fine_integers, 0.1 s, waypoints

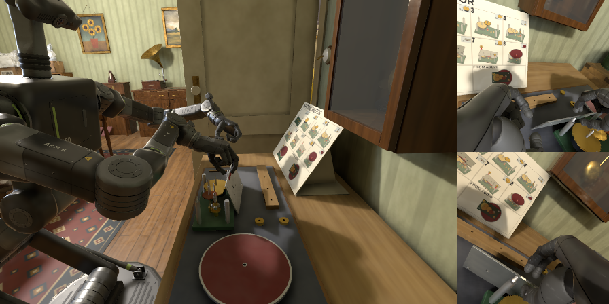R 542 44 120, 34 -4 -94, 94 -10 34, 16, tips 15 31 124, 24 63 125, 6 63 126, -10 40 66, -22 39 60. L 536 214 159, -14 -81 -57, -99 17 1, 13, tips 17 -27 106, 17 -66 108, 6 -43 75, -10 -40 66, -21 -39 60. Base. Camera 568 -627 431, -3 94 -35, 100 2 -3
54186,4383,11980,21280,19148,3331,1648,1520,3104,12418,2359,6250,12518,598,6253,12557,-1004,4009,6621,-2164,3896,5986,53645,21379,15936,14790,-17525,7634,1295,1720,-2693,10632,1744,-6645,10779,623,-4331,7463,-976,-4049,6609,-2117,-3900,5964,0,0,0

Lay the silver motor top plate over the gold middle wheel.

54686,4313,10734,21237,19155,3322,739,1565,3563,12317,2359,6096,12469,599,5993,12410,-1007,4009,6525,-2095,3886,5965,53649,21371,15933,14845,-17576,7519,1222,1733,-2596,10631,1750,-6554,10759,594,-4338,7411,-985,-4037,6638,-2123,-3902,5978,33,-66,8
